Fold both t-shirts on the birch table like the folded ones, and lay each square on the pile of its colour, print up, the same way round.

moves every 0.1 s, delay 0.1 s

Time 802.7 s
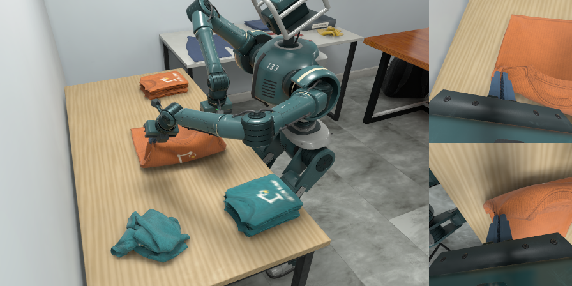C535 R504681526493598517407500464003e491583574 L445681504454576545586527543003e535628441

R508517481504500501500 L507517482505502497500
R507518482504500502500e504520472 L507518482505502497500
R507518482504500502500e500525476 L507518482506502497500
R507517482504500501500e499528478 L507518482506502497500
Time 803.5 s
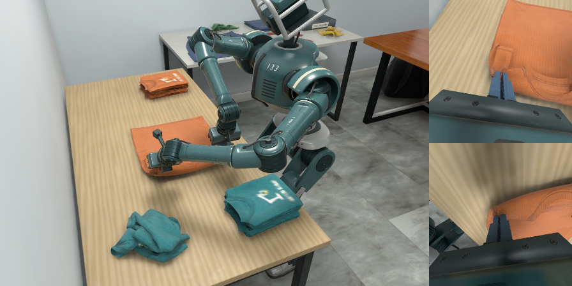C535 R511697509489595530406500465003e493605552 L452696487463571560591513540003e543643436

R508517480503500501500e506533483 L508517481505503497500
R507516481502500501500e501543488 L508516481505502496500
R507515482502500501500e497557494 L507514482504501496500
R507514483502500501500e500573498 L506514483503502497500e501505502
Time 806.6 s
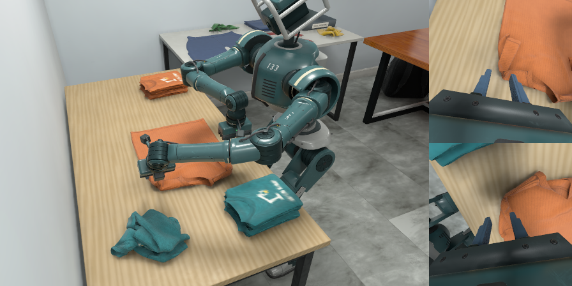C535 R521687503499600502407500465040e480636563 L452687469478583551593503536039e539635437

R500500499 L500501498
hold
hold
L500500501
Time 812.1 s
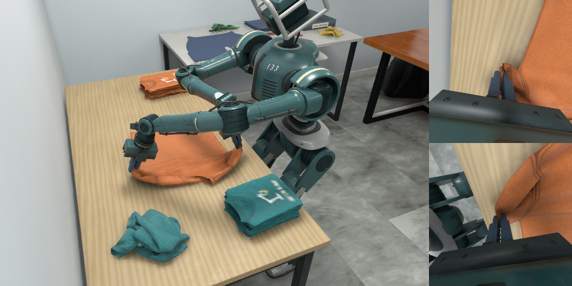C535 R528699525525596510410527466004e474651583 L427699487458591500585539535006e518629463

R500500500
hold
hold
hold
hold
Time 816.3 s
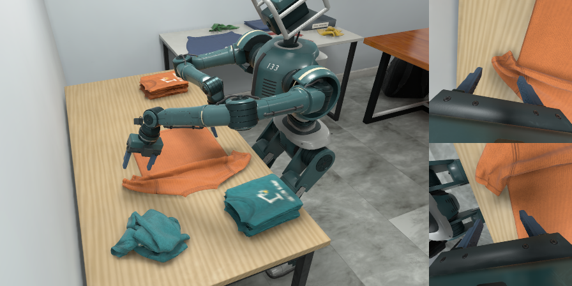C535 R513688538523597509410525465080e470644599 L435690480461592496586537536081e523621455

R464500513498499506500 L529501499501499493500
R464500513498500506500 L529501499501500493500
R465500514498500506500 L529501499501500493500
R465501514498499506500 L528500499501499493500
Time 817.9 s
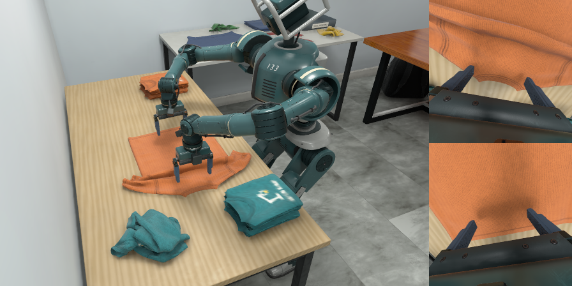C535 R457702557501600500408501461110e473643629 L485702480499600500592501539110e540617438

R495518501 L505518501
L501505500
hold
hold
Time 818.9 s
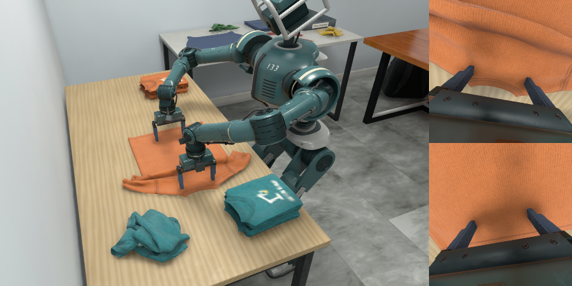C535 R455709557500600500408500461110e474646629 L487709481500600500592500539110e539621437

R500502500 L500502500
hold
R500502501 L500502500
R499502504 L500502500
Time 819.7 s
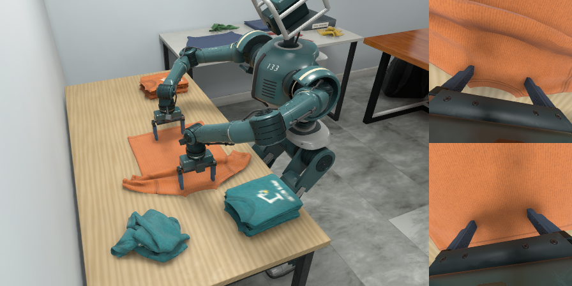C535 R454709560500600500408500461110e475646632 L487710481500600500592500539110e539622437

R496502510
R496502510
R496502511
R496502510 L500501500
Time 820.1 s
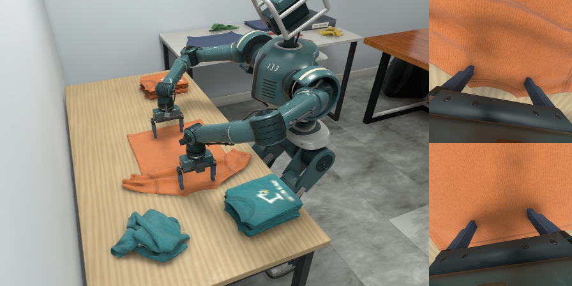C535 R452709564500600500408500461110e476645635 L487710481500600500592500539110e539622437

R497502510
R496502511 L500502500
R496502510
hold
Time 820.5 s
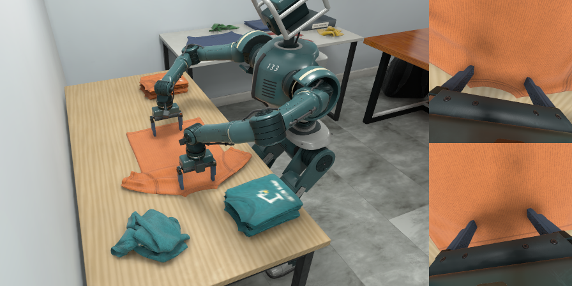C535 R451709568500600500408500461110e477645637 L487710481500600500592500539110e539622437

R499502503
hold
hold
hold
R497488501501506500460 L494486499500497499460
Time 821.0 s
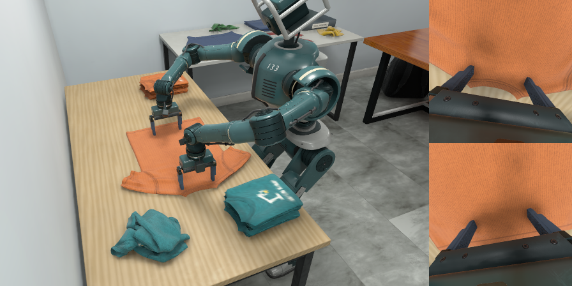C535 R450709569500600500408500461110e477645638 L487710481500600500592500539110e539622437

R495474500501512500490 L488473499500493499490
R492472498500515500460 L484472500501492501460
R491480498500516500460 L482479500502491502460
R487487497500517500460 L479485500502490504460
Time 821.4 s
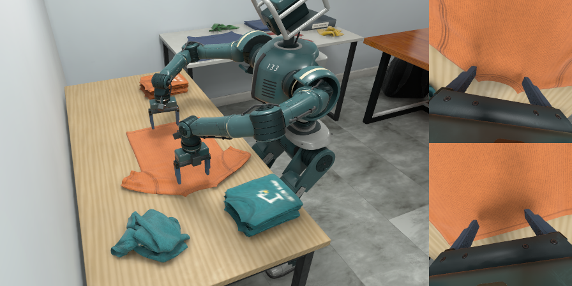C535 R448700569500600500402500478092e476641637 L482700480499600501588501548094e539618438

R486492498500517500460 L477490501502489504460
R486494498500517501460 L476492501502489504460
R485495497499517501465 L476494501502489505468
R485496497499518501500 L476494501502489505500
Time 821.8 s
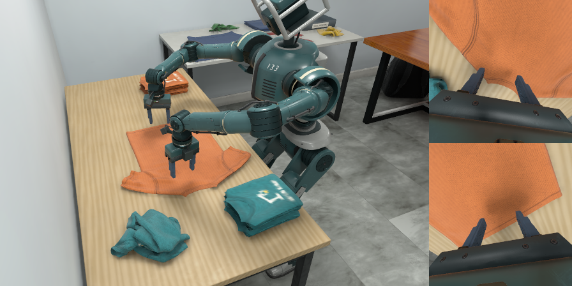C535 R441696568499600500400499505056e475641634 L472695480493600503579504562058e536617441

R486496497500517500500 L476494501502490504500
R485495497500517500500 L476494501502490504500
R485495498500517501500 L476494501502489505500e491498509
R485495497500517501500 L476494501502489505500e492497509
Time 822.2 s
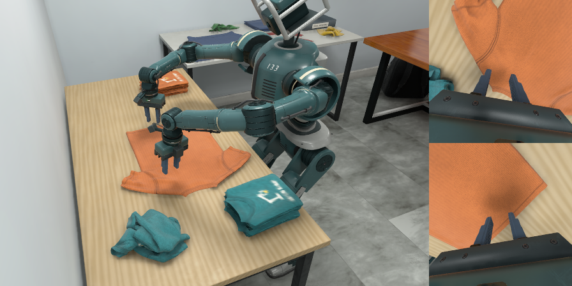C535 R435694566499600499405500531034e473640631 L461692481486599505567506574040e532618444

R485496497499518501500 L476494501502489505500
R485497497499517501500 L476495501502490505500
R485498497500517501500 L475496501502490505500
R484500497500517501500 L474500501503489505500
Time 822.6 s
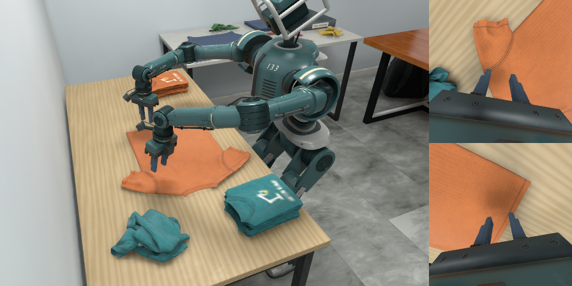C535 R429692565498600499415499552034e472640628 L452690481479598505556508583040e529618447

R483503497499517501500 L473504501503488504500
R481505497499517501500 L472507501504489504500
R481507496499517500500 L471509502505489505500
R481509496499517500500 L471511502505488505500
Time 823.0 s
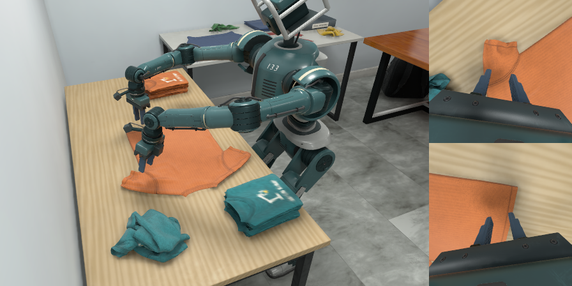C535 R420694564497600498434499575034e470640620 L438692482471595506538505592040e523623455

R481510496500517501500 L470512503504488506500
R483512496500518501500 L473515502504489506500
R485516496499516501500 L476518501504490505500
R489524498499510501500 L483522501503493503500
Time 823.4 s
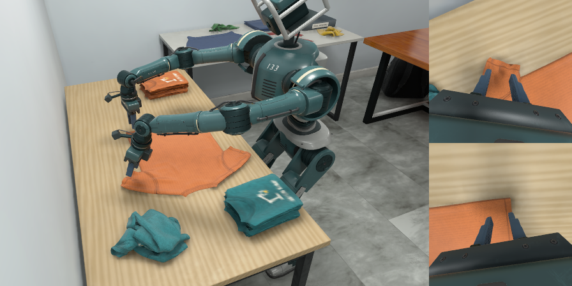C535 R412699562496600498457500590034e469642612 L426698483462592507521501598040e517631464

R492528499 L489525501
R496519500500501500500 L494517500500499501500
hold
hold
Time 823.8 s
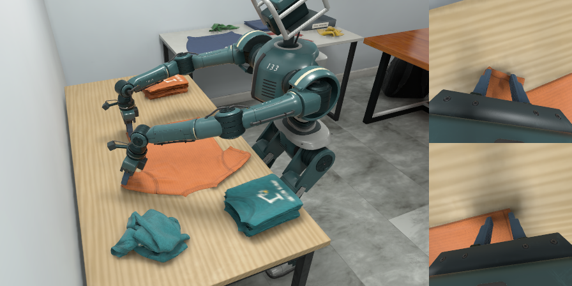C535 R409708561496600498463501593034e470646609 L422706483460591507516499599040e516637469

L501500500
hold
hold
hold
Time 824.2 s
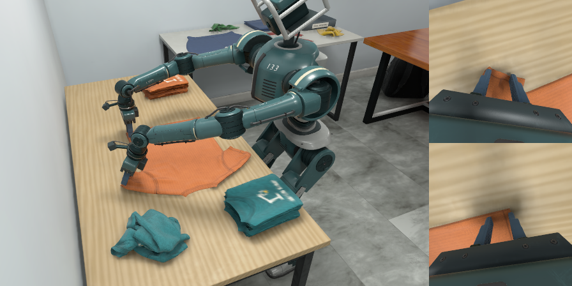C535 R409707561496600498462501593034e470646609 L422706483460591507516500599040e516637468

R500501499 L501502500
R500503498 L503506500
R501505497 L504509500
R501505498 L503507500
R500504499 L501505500
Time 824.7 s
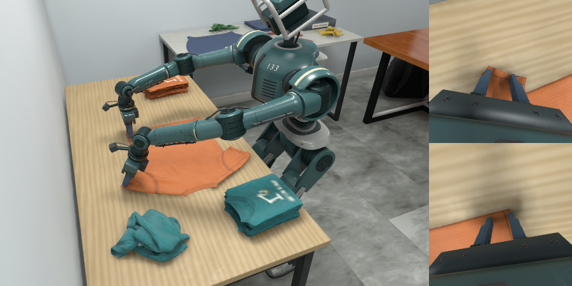C535 R409709561496600498462501593035e470646608 L423708483460591507516500599040e516638467

R500504500
L501505500
hold
hold
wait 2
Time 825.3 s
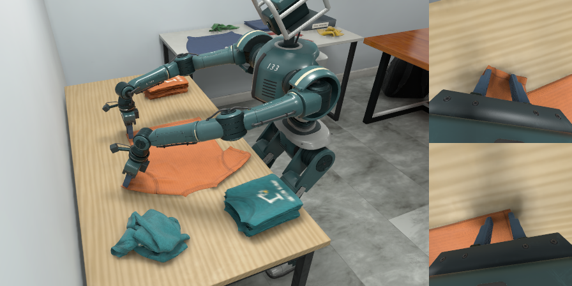C535 R409709561496600498462500593035e470646608 L423708483459591507516500599040e516638467

hold
R500504499500500500490 L501504500500500499490
R501504498500500500490 L501505500500500499490
R501503496500500500490 L500505500501500499490
R501504496500500500490 L500504501501500499490
R501504496500500500490 L501505501500500499490
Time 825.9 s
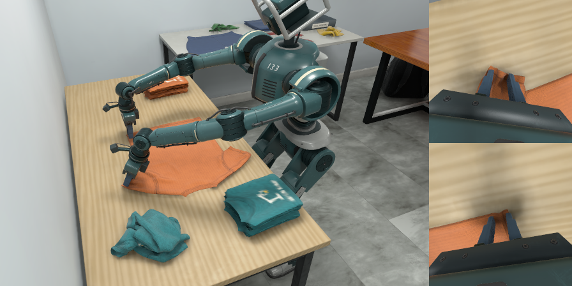C535 R410709560495600498462500593025e470646608 L423708483459591507516500599026e516638467

R502504496500500499490 L501505501500500499490
R502504495 L500504501500500499492
R501503496500500500491 L500504501500500499494
R501503497500500500493 L500505501
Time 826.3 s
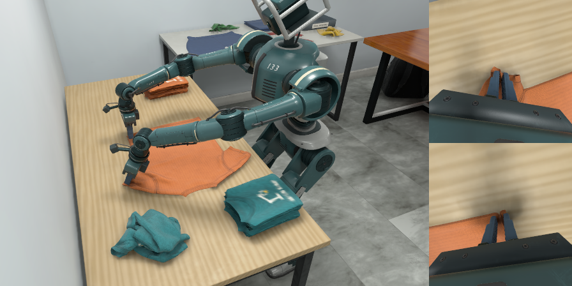C535 R410709558496600498462500593015e470646606 L423708483460591507516500599008e516638467

R501504498500500500495
R500504499
hold
L500504501500501500490
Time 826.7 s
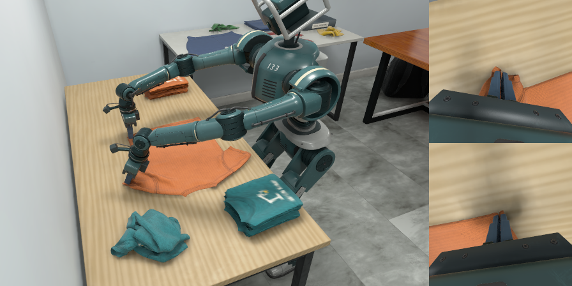C535 R411709557495600498462500593004e470646606 L423708483460591507516500599004e516638468

hold
L500505500
L500505500500500499500
hold
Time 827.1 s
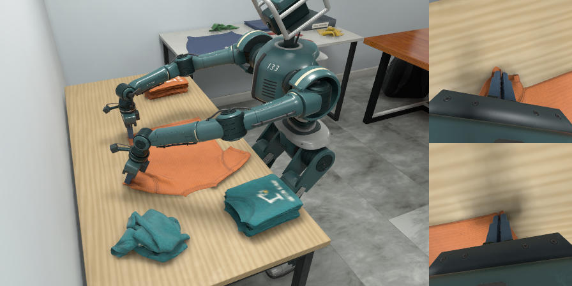C535 R411709557495600498462500593004e470646606 L423708483459591507516500599004e516638467

hold
R501498501500500502500 L505496502500498499500
R504493502499500504500 L511487503500496499500
R505489503498500505500 L513481503499495500500
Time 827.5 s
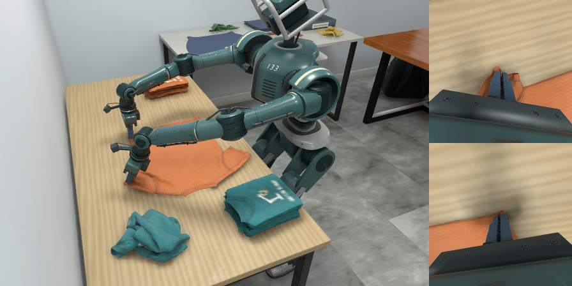C535 R411708558493600497462500593004e470646610 L425706483460591506513499599004e518634464

R505488503498500505500 L513480504499495500500
R505489503498500505500 L513482504500494500500
R506491503498500505500 L514483504500493500500
R507492503498500505500 L516484505500493500500
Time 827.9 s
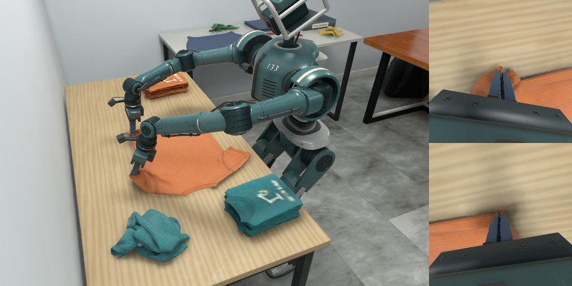C535 R414703559486599495462499593004e471645617 L430699485459591502505500600004e520627459

R508492504498500505500 L517485505500493501500
R508493504498500505500 L517486505500493501500
R508493504498500505500 L517486506500493501500
R508494504498500505500 L518488506500492501500
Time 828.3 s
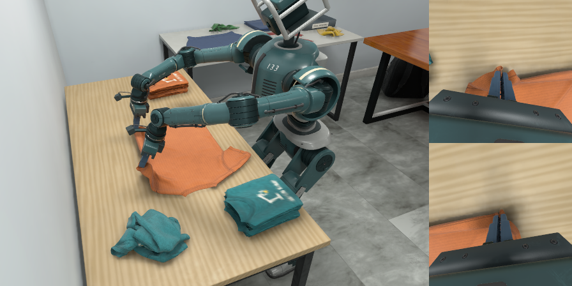C535 R418699561477597491462499593004e473644627 L439691488457590497493500600004e524617454

R509495504498500506500 L519490506500491502500
R509496504497500507500 L519492507499489503500
R509497504497500507500 L519494507499489503500
R510498505498500506500 L520496508499489502500e502486503
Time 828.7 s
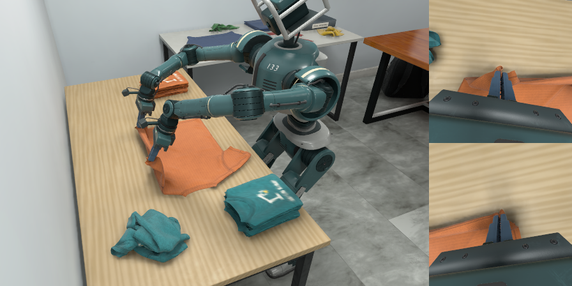C535 R421697562468594488463499593004e475644633 L446688491455589491480500598004e526612453

R510499505498500506500 L521497508500488502500e502485504
R509500505497500507500 L521500508499488503500e500491504
R510502505497500507500 L520503508499489503500e499495504
R510503504498500506500 L519505508500490503500
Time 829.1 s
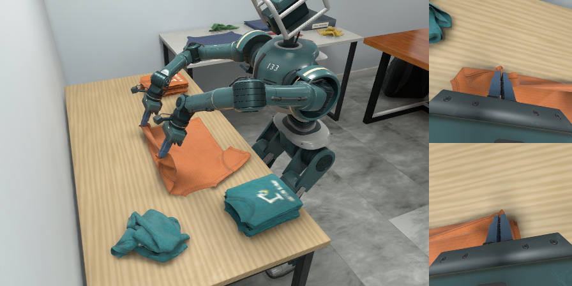C535 R426697565457589484463499593004e479644642 L456687494453586481462500593004e527606455

R510503504498500506500 L519507508500490503500
R510504505498500506500 L519509507499489503500
R510505505497500507500 L519511508499489503500
R509506504497500506500 L518512508499490503500
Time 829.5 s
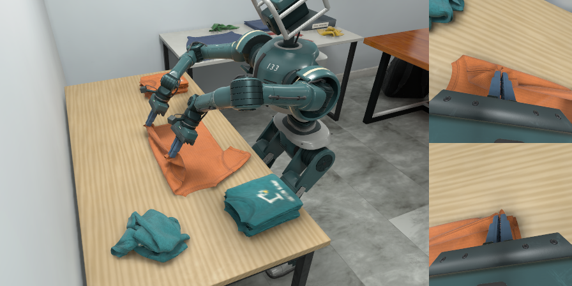C535 R430699566450585482463498593004e482645646 L464690497452584474450498587004e526606457

R509506504498500506500 L518512508499490503500
R509506504498500505500 L517513507500491503500
R508507504498499504500 L517514508500491503500e492508509
R508508504499499504500 L517515508501491503500e491509512
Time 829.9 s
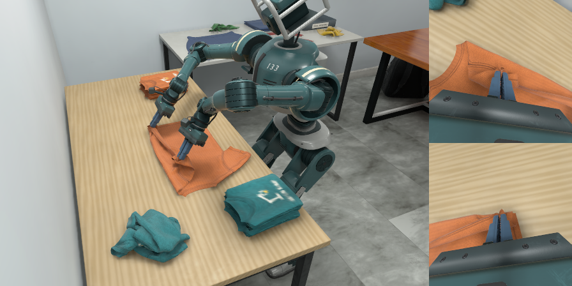C535 R434701568443579478463499593004e486647651 L472696501452582467438496579004e522610460

R507507504499500504500 L515515508500492503500
R508507503498500504500 L516515507500491503500
R507507503499500504500 L515514507500492503500
R505505502 L509509505500495502500
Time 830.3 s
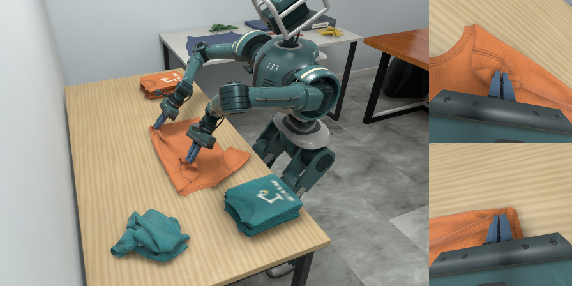C535 R438704570438575476463498593004e488648653 L479702504453579461429492570004e518614465

R502502501 L503502501
hold
L500500500
hold
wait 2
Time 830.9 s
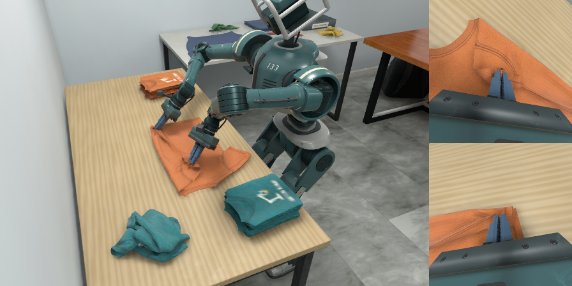C535 R438705570438574477463498593004e489649654 L480704505453579460427491568004e517617467

R496496498499500501500 L495494497500502500500
R492492497 L489488495499503500500
R490490496499500502500 L487485494499504500500
R490491496499500502500 L486485493498504500500
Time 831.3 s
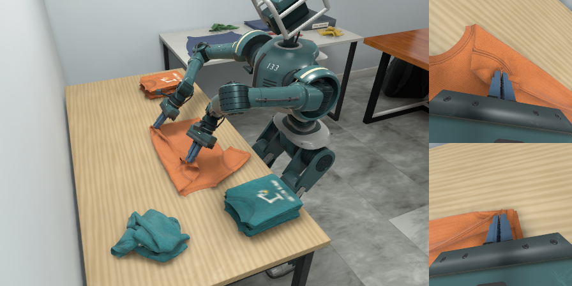C535 R436702569436573476463498593004e489649653 L477699503452578461430492571004e518614465

R490491497499500502500 L487486493498504500500
R490490497499500502500 L487485494499504500500
R491491496499500503500 L488485494499504500500e506487496
R491491496 L487486494499504501500
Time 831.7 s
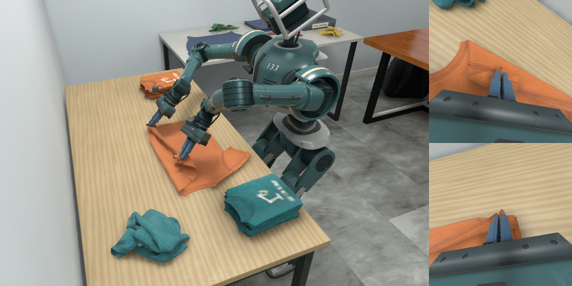C535 R432699568434571475463498593004e488648653 L472694501450578462434494575004e520610463

R489494496e495496496 L485490493498505500500
R487497495 L483493493499505499500
R487499495500500499500 L482495492499505499500
R487500495500500498500 L482495492499506499500
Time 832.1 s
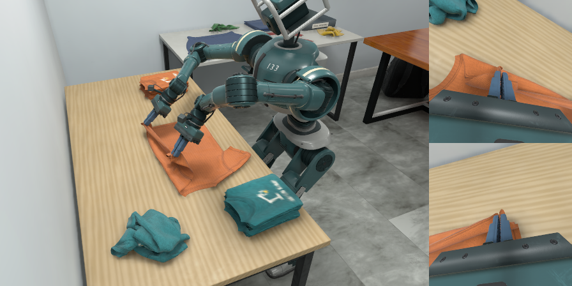C535 R427697566434570475463498593004e486647651 L465690498447577465440496580004e522607461

R487499495 L483495493499506499500
R487499495501500499500 L483495492499505499500
R487500495501500498500 L482495492499505499500
R488499496 L483495493499506499500e502496499
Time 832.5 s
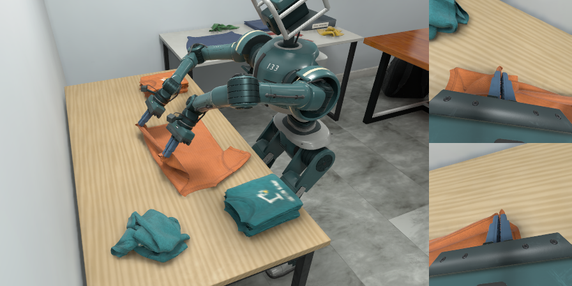C535 R420696563436572475463499593004e482648646 L456687494446578468447498585004e524606459

R493499498500500501500 L492497496499504500500
R499499500499500502500 L501498500499502502500
R504500502499500503500 L509500503498500504500
R507499504499500505500 L515502506498499505500
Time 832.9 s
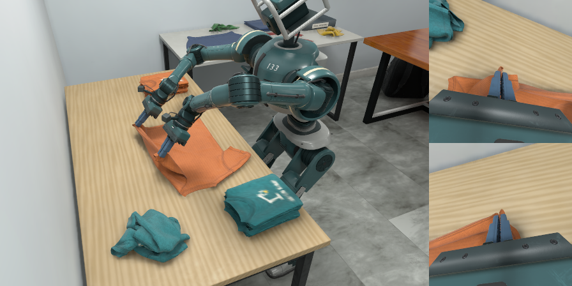C535 R419696563434571475463499593004e483648646 L455686493443576469451499587004e524605459

R510499504498500504500 L517504507499498504500
R510500504498500503500 L517506507500498503500
R509502504 L516509507501497502500
R510503504 L516510507501496501500
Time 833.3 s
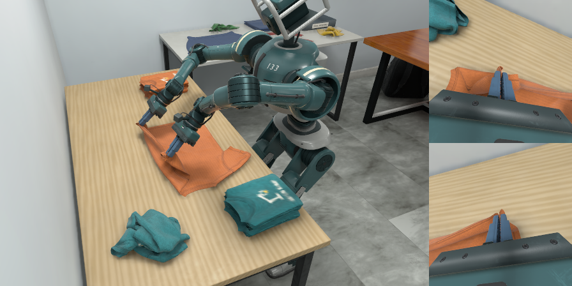C535 R423696564431567473463499593004e485649649 L463689496440573467448496585004e523607459

R509503505 L516510507501496501500
R509503504 L515509507501497501500e496504504
R506502502 L509506504501498500500e497501505
hold
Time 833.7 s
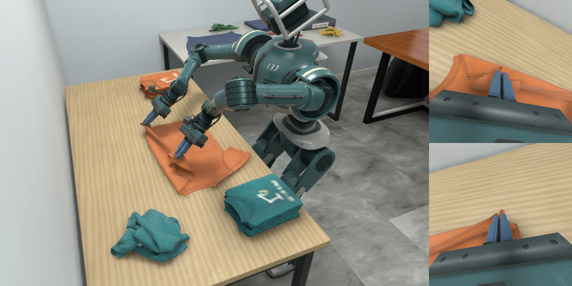C535 R427697566431567473463499593004e487649651 L468692499441572465444494583004e522609461

hold
hold
hold
L491495496500502500500
L482490493499505499500
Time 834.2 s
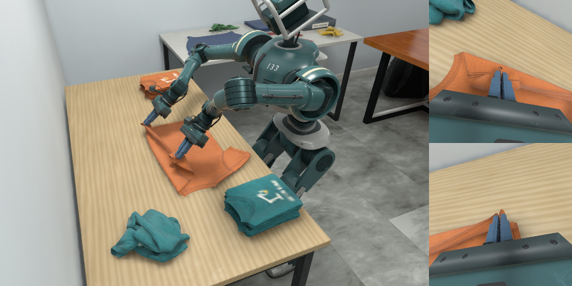C535 R427697566431567473463499593004e487649651 L467692498441573465445494583004e522608461

L479489492499506498500
L479489493499506498500
L479489493499506498500
L479490493498506499500e503493499
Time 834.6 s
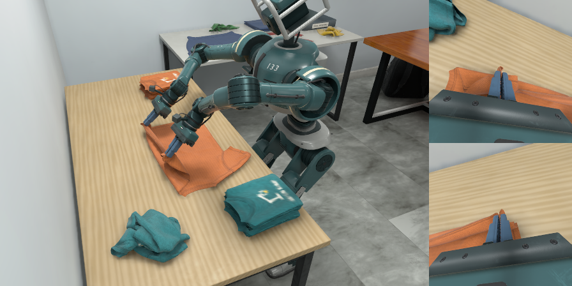C535 R427697566431567473463499593004e487649651 L459687496440574469451497587004e524606459

L479493492499505499500e501495501
L479497493499505499500
L478500492499505500500
L477503493500505500500
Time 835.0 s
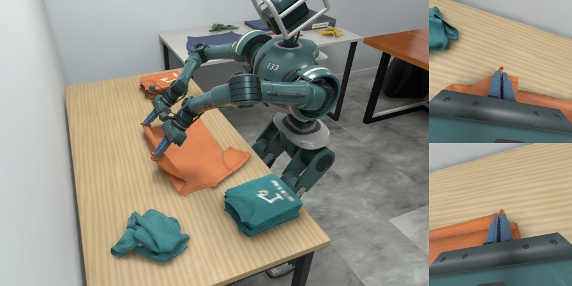C535 R427697566431567473463499593004e487649651 L449685492439574472458500591004e525605459

L477505493500505500500
L480504494500504501500
L497500499500500502500
L514497504501496503500e502494500
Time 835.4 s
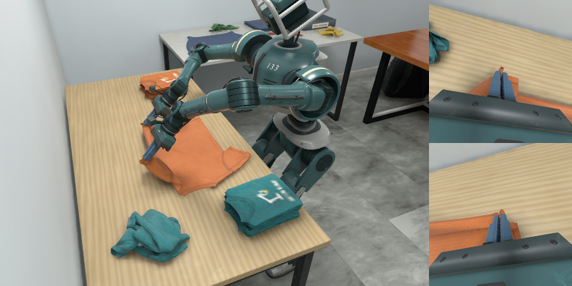C535 R427697566431567473463499593004e487649651 L441687490437574475463499593004e523609459

L522495506500494504500
L523496507500494504500
L522498507500494504500
L522500507500494504500
